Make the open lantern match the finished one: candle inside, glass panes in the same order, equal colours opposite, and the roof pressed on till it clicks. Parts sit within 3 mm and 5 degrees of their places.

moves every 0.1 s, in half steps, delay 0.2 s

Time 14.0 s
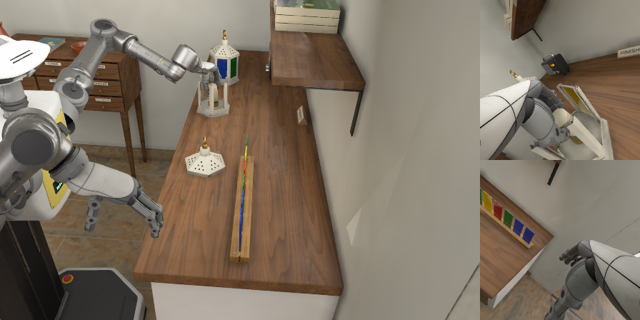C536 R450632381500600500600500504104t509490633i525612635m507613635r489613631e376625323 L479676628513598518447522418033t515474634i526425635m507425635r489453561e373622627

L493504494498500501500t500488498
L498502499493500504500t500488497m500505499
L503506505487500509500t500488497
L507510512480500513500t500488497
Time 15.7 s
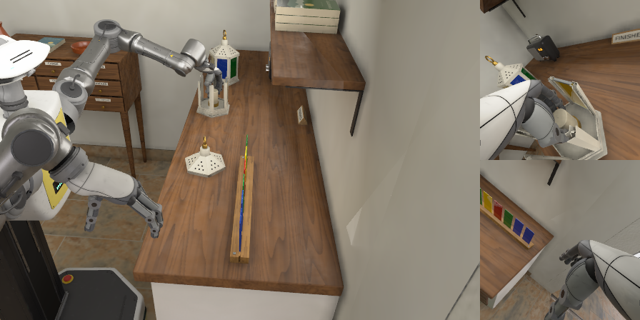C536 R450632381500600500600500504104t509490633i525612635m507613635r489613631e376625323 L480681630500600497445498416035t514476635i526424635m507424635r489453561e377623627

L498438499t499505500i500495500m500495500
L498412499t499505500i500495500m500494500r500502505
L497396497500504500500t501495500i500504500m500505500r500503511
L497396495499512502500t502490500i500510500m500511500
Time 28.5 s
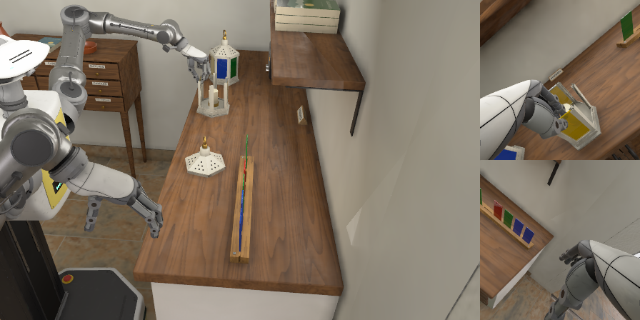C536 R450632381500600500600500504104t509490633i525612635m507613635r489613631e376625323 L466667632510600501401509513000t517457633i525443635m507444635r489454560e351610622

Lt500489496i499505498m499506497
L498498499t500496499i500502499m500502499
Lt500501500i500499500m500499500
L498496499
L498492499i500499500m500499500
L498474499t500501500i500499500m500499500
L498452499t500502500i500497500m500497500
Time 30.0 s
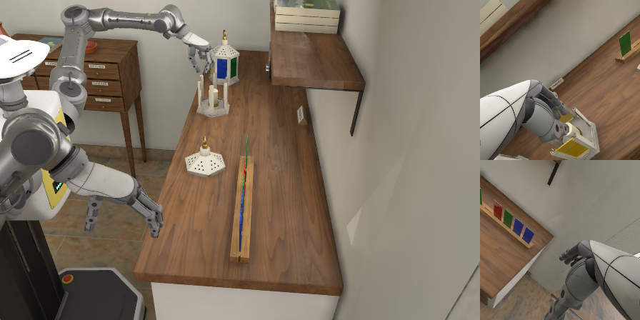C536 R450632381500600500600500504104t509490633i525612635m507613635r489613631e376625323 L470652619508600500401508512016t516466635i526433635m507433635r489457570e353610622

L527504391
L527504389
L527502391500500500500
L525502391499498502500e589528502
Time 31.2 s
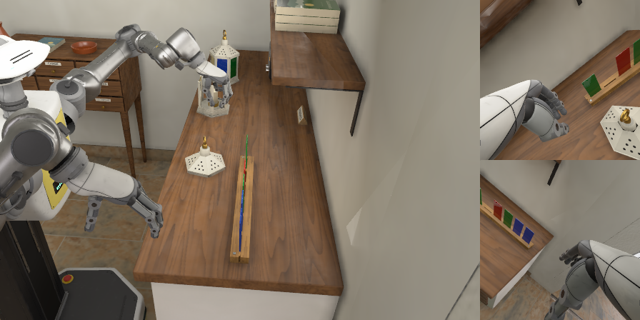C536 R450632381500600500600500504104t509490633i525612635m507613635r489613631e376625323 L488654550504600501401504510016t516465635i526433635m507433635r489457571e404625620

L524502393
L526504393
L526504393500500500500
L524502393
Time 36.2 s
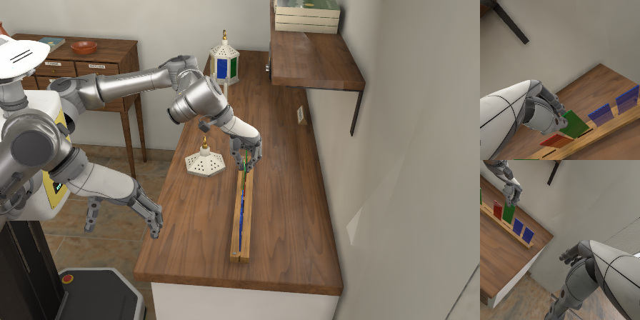C536 R450632381500600500600500504104t509490633i525612635m507613635r489613631e376625323 L510655466500600500400500500000t518455635i525441636m507442635r489455561e459626551

L490404535501464498500t501482493e472410488
L485428567501462498500t500482493e459402522
L481452590501464498500t500482493e450408546
L478476606501466498500t500482493e450430561
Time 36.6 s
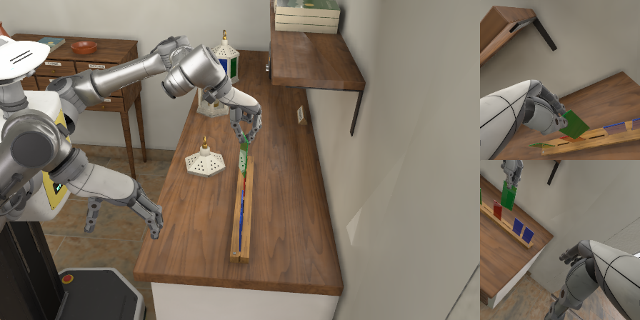C536 R450632381500600501600500504104t509490633i525612635m507613635r489613631e376625323 L509635470501600500403501476000t518455635i525441636m506442635r489453560e455609546

L477492610500468500500t500482493e455452564
L477500612502468501500t500482493e455460564
L477500610502468501500t500482493i498510496e455466562
L477500612502468501500t500482493e458476561
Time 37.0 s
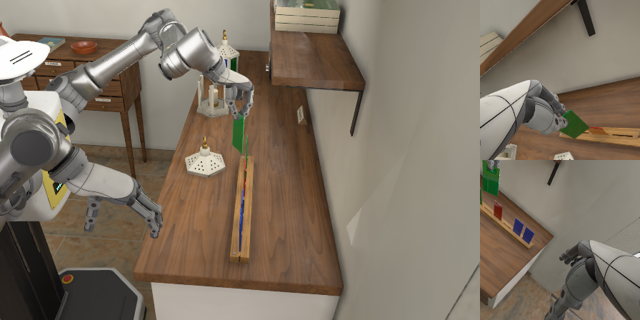C536 R450632381500600500600500504104t509490633i525612635m507613635r489613631e376625324 L504631492502600500412502453000t518455635i525441636m506442635r489453560e444594559

L477500612502470501500t500482493e453476557
L477500612502470501500t500482493e453482555
L477500612502468501500t499482493e452482551
L477502612502468501500t499482493e451484547
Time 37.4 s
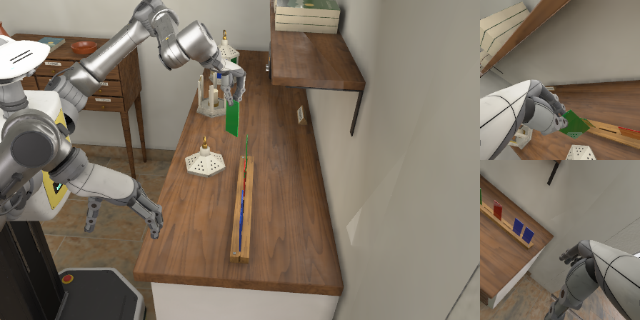C536 R450632381500600501600500504104t509490633i525612635m507613635r489613631e376625323 L500631515502600501425503434000t518455635i526441636m506442635r489453560e434587573

L477500612502468501500t499482493e455492548
L477500612502468501500t499482493e454494543
L479500612502470501500t499483493e454492539
L479500612502470499500t499483493e457502540
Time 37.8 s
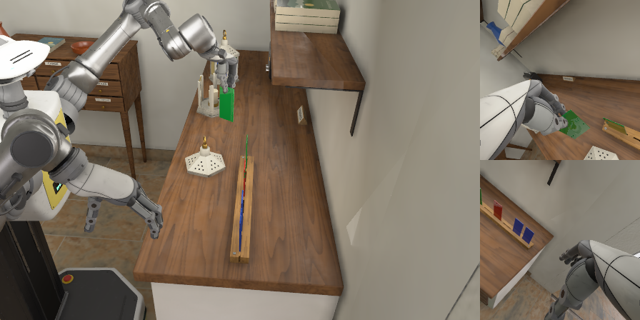C536 R450632381500600501600500504104t509490633i525612635m507613635r489613631e376625323 L495632538502600502442503418000t518455635i526441636m506442635r489453560e423584584

L477500612504468499500t499482493e461502537
L477502612504468501500t499482493e460500532
L477500612502468501500t499482493e462502531
L477500610502468501500t499482493e461500526
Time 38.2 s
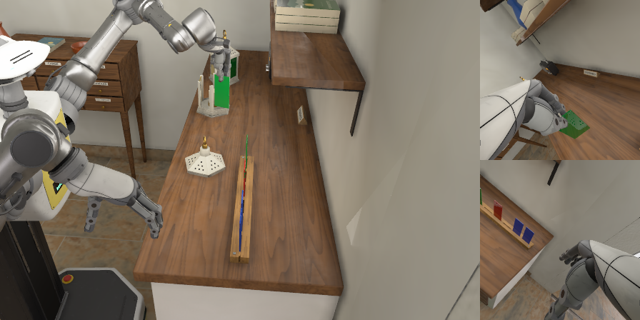C536 R450632381500600501600500504104t509490633i525612635m507613635r489613631e376626323 L490632561502600504462504408000t518455634i526441635m506442635r489453560e412584593

L479500612502470501500t498482493e466504526
L479502610504470499500t498482493e473514528
L479502612504468499500t498482493e477522529
L479502612504468501500t498482493e480522526
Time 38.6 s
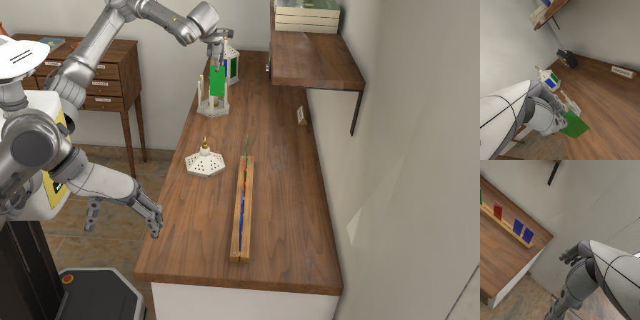C536 R450632381500600501600500504104t509490633i525612635m507613635r489613631e376625323 L486632584501600504484504401000t518455634i526441635m506442635r489453560e403584600

L477500612502468501500t498483493e483522524
L477500610502470501500t498483493e485520523
L477500612504470501500t498483493e491520518
L479500612504468499500t498482493e494518515
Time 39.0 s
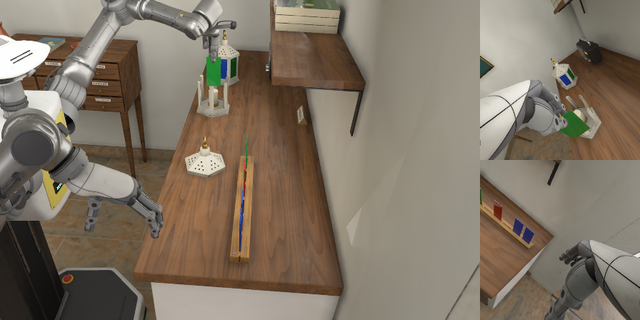C536 R450632381500600500600500504104t509490633i525612635m507613635r489613631e376625323 L481633607500600504507504400000t517456634i526441635m506442635r489453560e398589606

L479500610504468499500t498482494e499518510
L479500604504470501500t498482494e504514507
L480500594504474501500t497482493e507512504
L487498569502482499500t497482493
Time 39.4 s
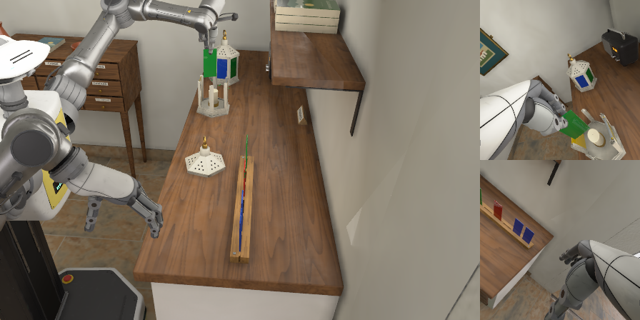C536 R450632381500600500600500504104t509490633i525612635m507613635r489613631e376625323 L476633630498600505529505404000t517456635i526441635m506442635r489453560e395593610

L490498543502488499500t497482493
L495498519t497483493
L498498506504498501500t497483493
Lt497483493
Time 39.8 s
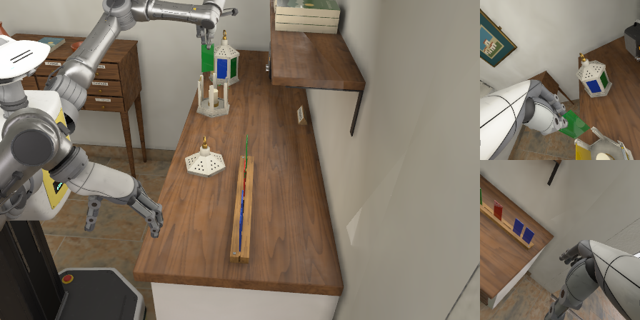C536 R450632381500600500600500504104t509490633i525612635m507613635r489613631e376625323 L474634643498600505541505409000t517456635i526441635m506442635r489453560e396595611

Lt497482493
Lt497482493
Lt497482493
Lt496483493
Lt496483493
L497498497t496483493
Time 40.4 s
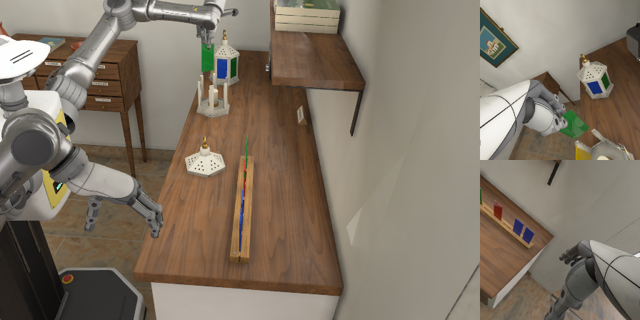C536 R450632381500600500600500504104t509490633i525612635m507613635r489613631e376625323 L474634644497600506541507409000t517456634i526441635m506442635r489453560e396595611

L497498495t496482494m500507497
Lt496482494
Lt496482494
Lt496483493
Lt496483493
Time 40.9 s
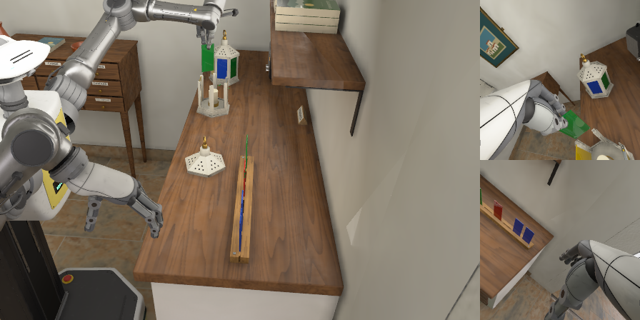C536 R450632381500600500600500504104t509490633i525612635m507613635r489613631e376625323 L474634643497600506541507409000t517456635i526441635m507442635r489453560e396595611

L498502499498502499500t496483493
L498510499495504496500t496483493
L498516499493504496500t496483493
L496518501t495483493
L498516501t495483493
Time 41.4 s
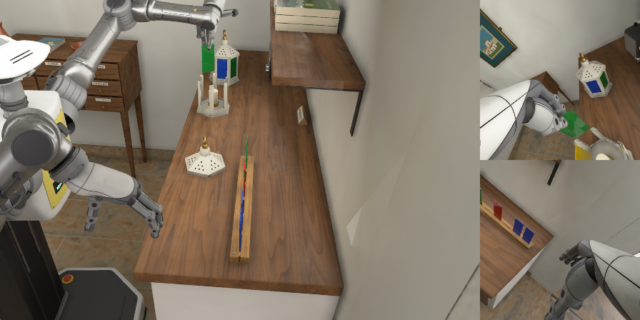C536 R450632381500600500600500504104t509490633i525612635m507613635r489613631e376625323 L474635643498600505540505408000t517456635i526441635m507442635r489453560e396596611

L498512499t495483493
L498508499t495483493
Lt495483494
Lt495483494
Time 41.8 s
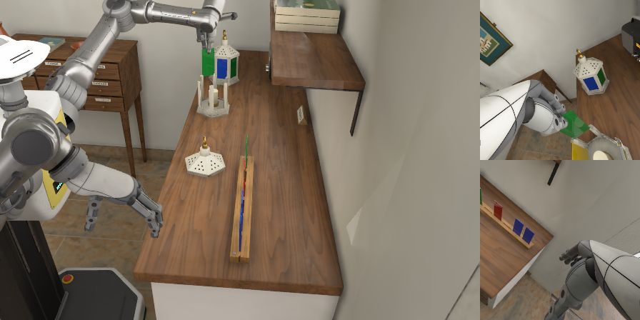C536 R450632381500600500600500504104t509490633i525612635m507613635r489613631e376625323 L474639643499600503539503408000t517456634i526441635m507442635r489453560e395597613

Lt495483494
Lt495482493
L498506499t495482493
L496522499t495483493
L496544499t495483493
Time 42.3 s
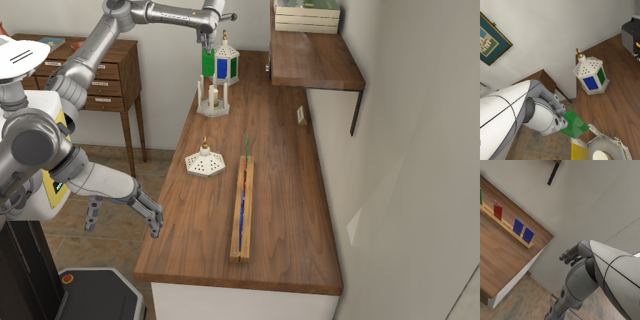C536 R450632381500600500600500504104t509490633i525612635m507613635r489613631e376625323 L474639643499600503539503408000t517456635i526441635m507442635r489453560e395597613

L498562499t495483493
L498572501t495483493e505512505
L496576501t495483494
L496568499498498499500t495483494
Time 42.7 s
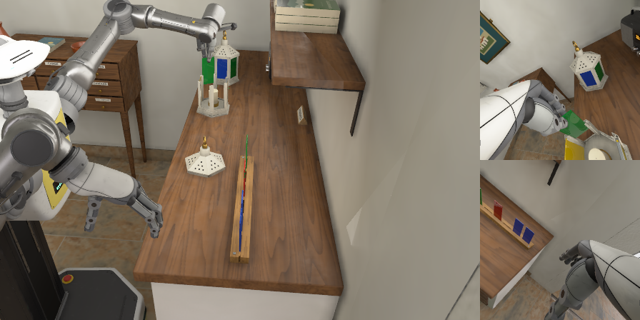C536 R450632381500600500600500504104t509490633i525612635m507613635r489613631e376625323 L474650643499600503539503408000t517456634i526441635m507442635r489453560e395600614

L496558499t495483494
L498544499t495483493
L498530499t495483493
L496516501t495483493
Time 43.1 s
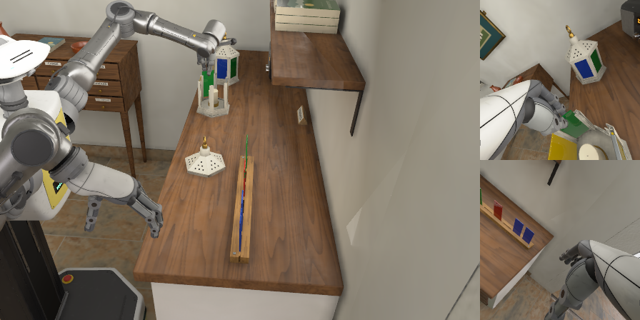C536 R450632381500600500600500504104t509490633i525612635m507613635r489613631e376625323 L474664643498600502540503408000t517456635i526441635m507442635r489453560e395603616

Lt495483493
L498500499t495483494
L498500499t495483494
Lt495483494i498509497
Lt497491497i499504498m500504498
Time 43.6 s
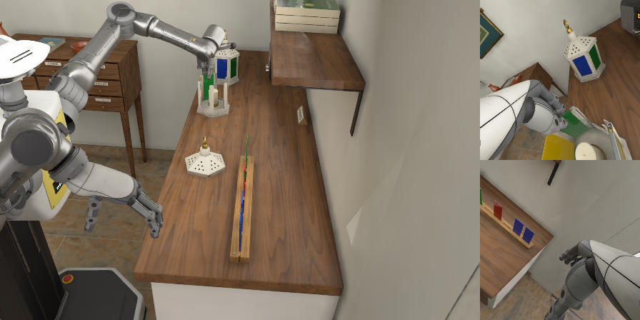C536 R450632381500600500600500504104t509490633i525612635m507613635r489613631e376625323 L474667643499600502540503408000t517456634i526442635m507442635r489453560e395604616

Lt500500499i500500499m500501500
L498498499t500501500i500499500m500499500
L498496499
L498484499500502500500t500501500i500499500m500499500
L498462499i500499500m500499500
L497440497500508500500t499505500i500495500m500495500
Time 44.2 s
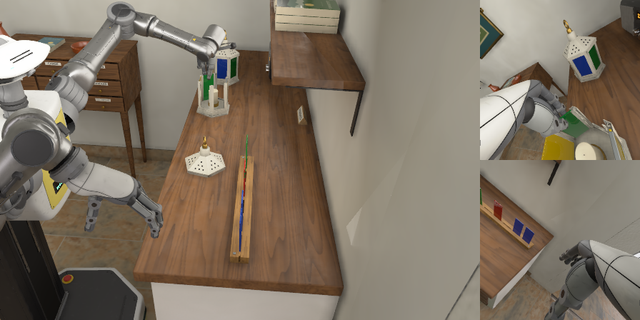C536 R450632381500600500600500504104t509490633i525612635m507613635r489613631e376625323 L474667643499600502540503408002t517458635i526440635m507441636r489453560e395604616

L498426491500518500500t499507500i500493500m500493500r500502505e485482496
L502434471500524500500i500495500e485480496
L508460442500528500500i500498500r500501506e491484495
L514484415500530500500r500501506
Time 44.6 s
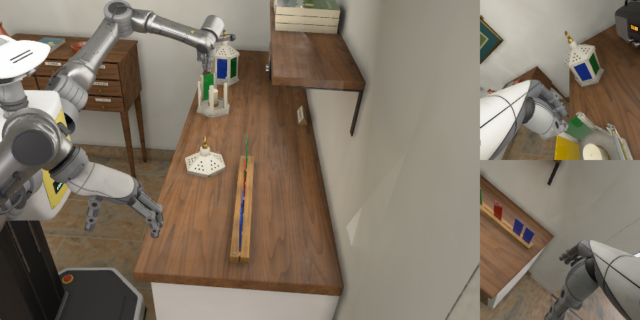C536 R450632381500600500600500504104t509490633i525612635m507613635r489613631e376625323 L474656642499600502533502406010t516462635i526435635m507436636r489454561e393602616

L517496397500530500500r500501505
L517500388498530499500r500501504
L516504386498532499500e519480483
L516504384498534501500
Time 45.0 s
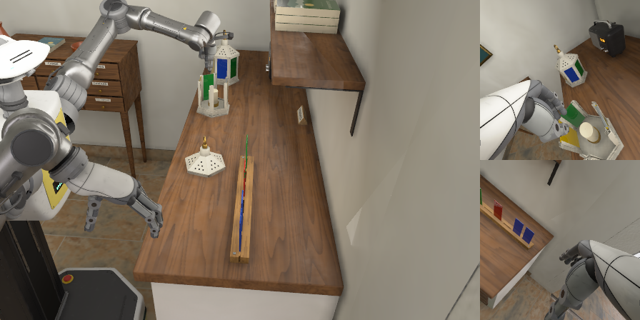C536 R450632381500600500600500504104t509490633i525612635m507613635r489613631e376625323 L477651626500600503513503401016t516465635i526433635m507433636r489456569e392599615

L518502385498532501500
L518504387498532499500
L518504387498532499500e533476470
L518502387496532501500e537474465
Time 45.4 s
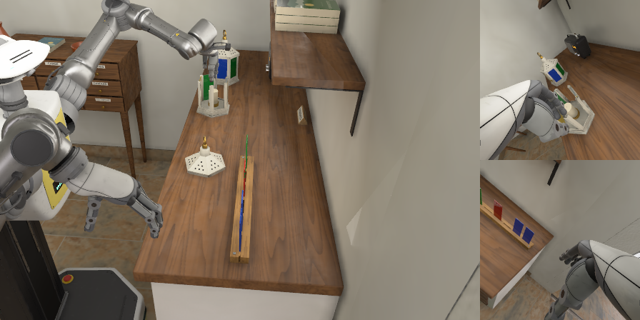C536 R450632381500600500600500504104t509490633i525612635m507613635r489613631e376625323 L481652602500600503490503401016t516465635i526433635m507433636r489456571e396595611

L518502387498532501500e542474462
L518504387498532499500e544478461
L518504387498534499500e544478456
L518504387498534501500
